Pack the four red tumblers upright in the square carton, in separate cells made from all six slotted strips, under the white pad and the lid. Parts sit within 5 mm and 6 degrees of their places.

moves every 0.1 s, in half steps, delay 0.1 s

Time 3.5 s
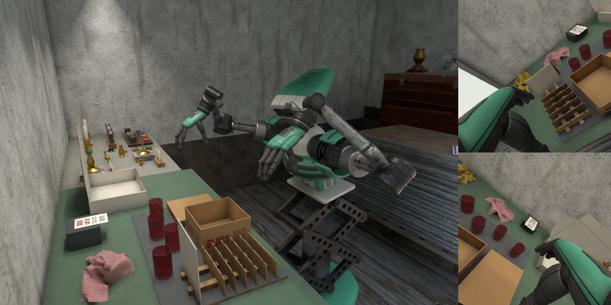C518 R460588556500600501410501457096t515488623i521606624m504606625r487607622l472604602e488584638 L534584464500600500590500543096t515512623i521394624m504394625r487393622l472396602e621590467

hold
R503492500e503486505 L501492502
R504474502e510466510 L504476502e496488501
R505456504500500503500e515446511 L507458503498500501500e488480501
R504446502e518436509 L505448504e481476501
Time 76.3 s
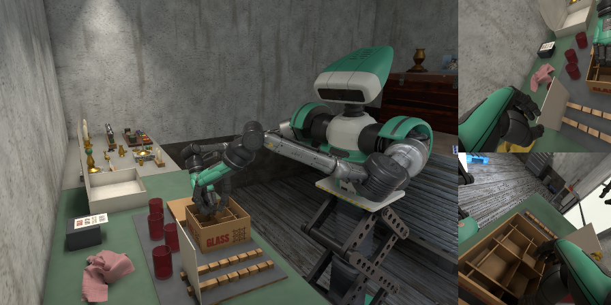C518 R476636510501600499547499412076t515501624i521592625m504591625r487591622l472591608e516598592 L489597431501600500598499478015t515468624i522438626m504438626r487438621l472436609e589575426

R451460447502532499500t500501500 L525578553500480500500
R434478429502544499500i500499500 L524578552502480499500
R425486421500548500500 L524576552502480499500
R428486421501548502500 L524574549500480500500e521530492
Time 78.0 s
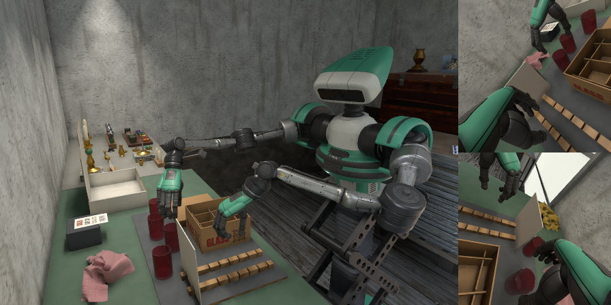C518 R452626485500600500496500400075t515502624i521591625m504591625r487592622l472592608e512587564 L499626450500600500600500505037t514479626i522425628m504430627r488445617l474440608e601592420

Li501482496m502476497r500505465l501512460
Lr500498483
Lr500500495l500499490
Lr501500498l500499497
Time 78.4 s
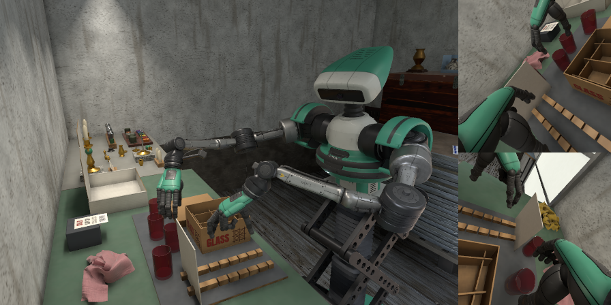C518 R452626485500600500496500400075t515502624i521591625m504591625r487592622l472592608e512587564 L499626450500600500600500505096t515511623i524395624m506394626r489460570l478461562e601592420

Ri500501500 Lr501500498l501500498
Rt500497500i500505500m500503500r500493499l500499500 Lr500500498
Rt500492500i501506501m501508501r500471491l502481503 Lr500500498
Rt500488499i502511499m502512500r502452468l506455490
Rt500489499i502507500m502512500r503459454l507450464
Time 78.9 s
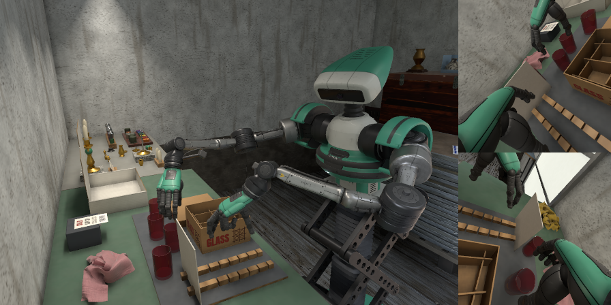C518 R452626485500600500496500400079t515500624i521594625m504593625r487587621l473590609e512587564 L499626450500600500600500505096t515512623i524394624m506394626r490460567l479461560e601592420

Ri501507499r502480457l503470449
Rr501496476l500495465
Rl499502486
Rl501500497
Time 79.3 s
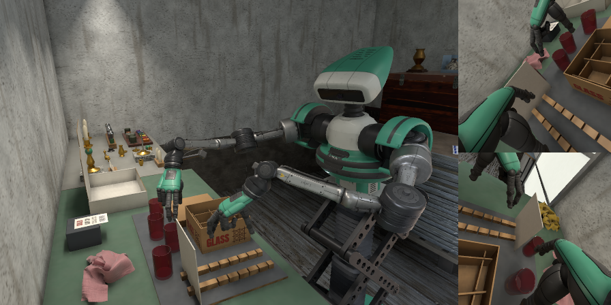C518 R452626485500600500496500400096t515488623i523605625m506606626r490540572l479536568e512587564 L499626450500600500600500505096t515512623i524394624m506394626r490460566l479461560e601592420

Rr500500498l501500498
Rl501500498 B502499496
B508497485
Rl500500499 B516495470
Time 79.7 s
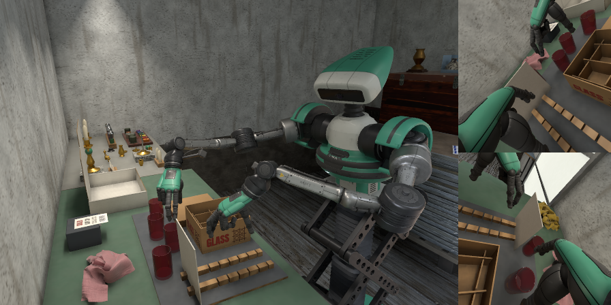C518 R452626487500600500495500400096t515488623i523604625m506606626r490540566l479538561e512587564 L498626451500600500600500504096t515512623i524394624m506394626r490460566l479461560e601592420

Rl500501499 B523492457
B528490449
B530489444
B530489443
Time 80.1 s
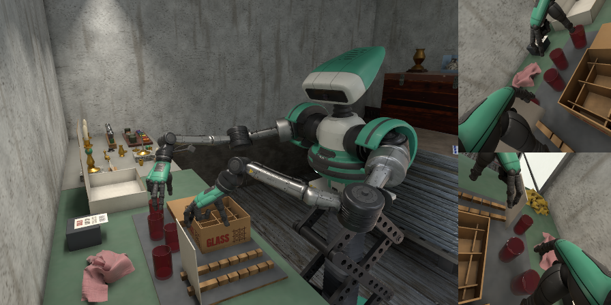C518 R436626507500600500481500402096t515488623i523604625m506606626r490540566l479539560e507587575 L477626466500600500600500491096t515512623i524394624m506394626r490460566l479461560e578592421

B527490448
B523492457
B516494469
B508497483
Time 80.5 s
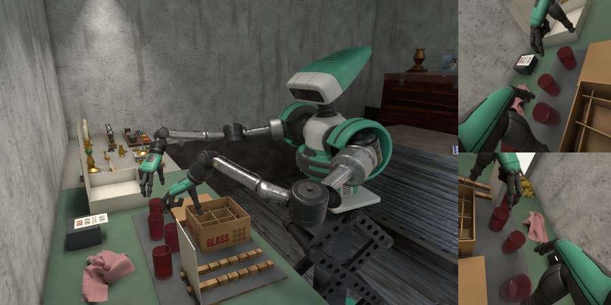C518 R422626533501600500467500405096t515488623i523604625m506606626r490540566l479539560e502587590 L457626487501600500597499477096t515512623i524394624m506394626r490460566l479461560e549592427

hold
hold
hold
hold
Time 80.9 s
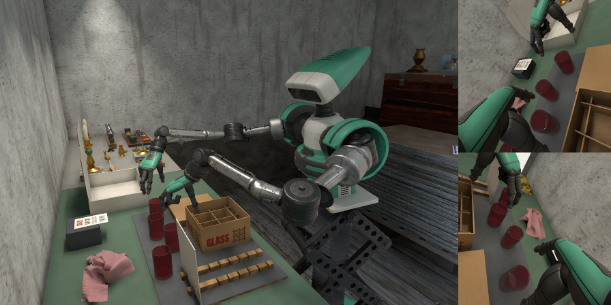C518 R422626536500600500466500406096t515488623i523604625m506606626r490540566l479539560e502587593 L456626489500600500597500475096t515512623i524394624m506394626r490460566l479461560e544592429

hold
hold
hold
hold
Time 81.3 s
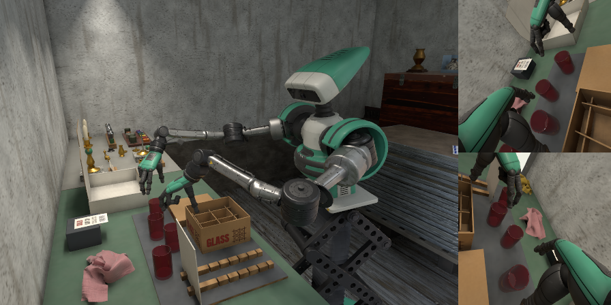C518 R421626536501600500466500406096t515488623i523604625m506606626r490540566l479539560e502587593 L455626489500600500597500475096t515512623i524394624m506394626r490460566l479461560e544592429

hold
hold
hold
hold
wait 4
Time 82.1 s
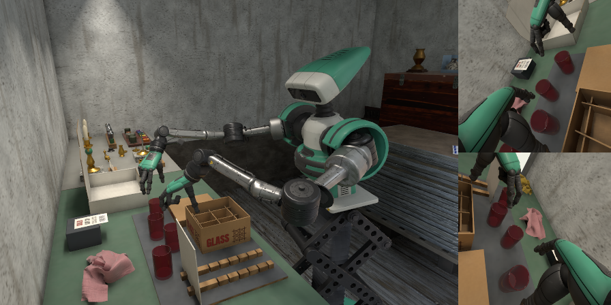C518 R421626536500600500466500406096t515488623i523604625m506606626r490540566l479539560e502587593 L455626489500600500597500475096t515512623i524394624m506394626r490460566l479461560e544592429

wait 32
L470514482t500497501i500503501m500503500
L443528467500498500500t500492501i500509501m500509499
L456522475t500488501i500511501m500511500
L484508491t500489500i500511500m500511500
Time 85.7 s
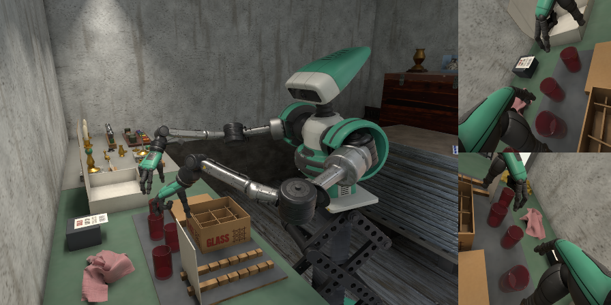C518 R421626536500600500466500406096t515488623i523604625m506606626r490540566l479539560e502587593 L449629486501600500597499475096t515509624i524398625m506397625r490460566l479461560e542593431

Lt500495500i500502500m500502500r500500499
Li500501500m500501500
Lt499499500i500502500m500502500
Li500503500
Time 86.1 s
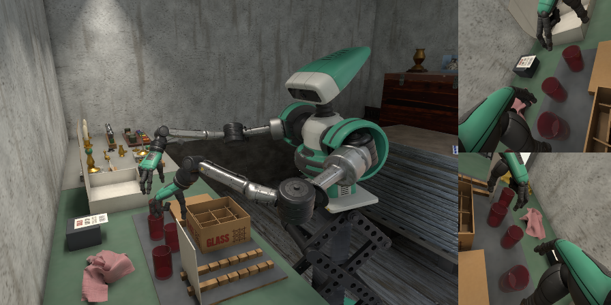C518 R421626536500600500466500406096t515488623i523604625m506606626r490540566l479539560e502587593 L447630485500600500597500476078t515499624i524406625m506405625r490460566l479461560e541593432

Lt500499500
L500500500m500501500
L500500500
hold
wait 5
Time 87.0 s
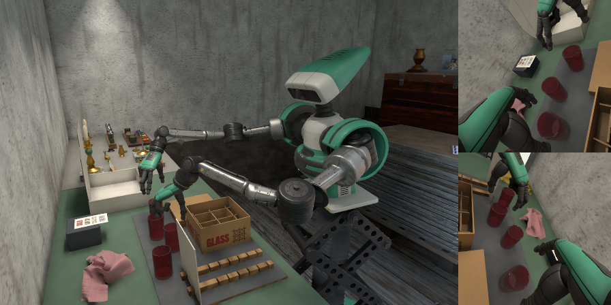C518 R421626536500600500466500406096t515488623i523604625m506606626r490540566l479539560e502587593 L447630485500600500597500476074t515498624i524409625m506408625r490460566l479461560e541593432

L500516500
L500532500
L503544500
L502546499
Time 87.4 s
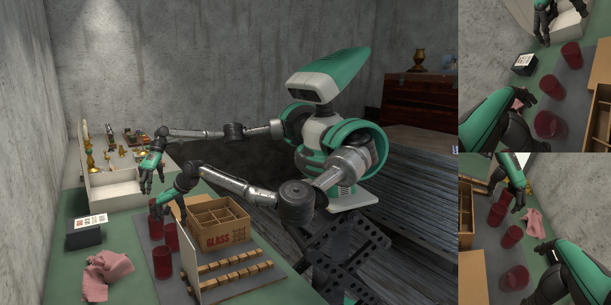C518 R421626536500600500466500406096t515488623i523604625m506606626r490540566l479539560e502587593 L447634485501600500597499476074t515498624i524409625m506408625r490460566l479461560e542595432

L502540499
L500526500
L501512502500502500500
hold
